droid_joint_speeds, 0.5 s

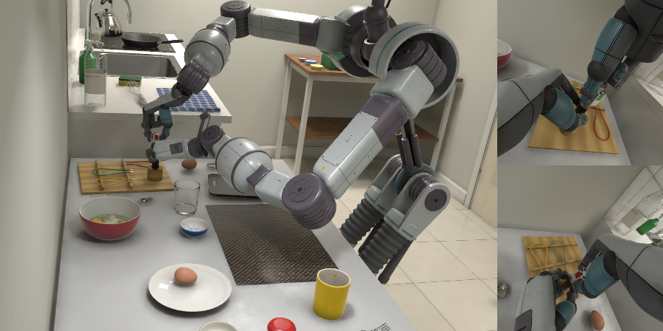R joints 114 43 -110 109 49 -83 113, 731 -186 158, 0 2 -100, 79 -61 -2, 13, tips 21 35 153, 23 82 155, 9 56 79. L joints 64 23 -71 101 -4 -51 126, 731 -180 94, 29 -77 -57, -94 -35 0, 7, tips 21 -38 153, 24 -74 155, 9 -56 78. Torso joints 482. Base. Camera 853 1610 808, -23 -90 -37, -97 20 11

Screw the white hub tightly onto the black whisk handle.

[-0.09, -0.25, 0.13, -0.33, 0.45, -0.56, 0.89, 1.00, 0.000, 0.000, 0.000, 0.000, 0.000, 0.000, 0.000, 0.000, 0.000, 0.00, 0.00, 0.00, 0.00, 0.00, 0.00, 0.00, 1.00, 0.000, 0.000, 0.000, 0.000, 0.000, 0.000, 0.000, 0.000, 0.000, 0.001, 0.000, 0.000, 0.000]
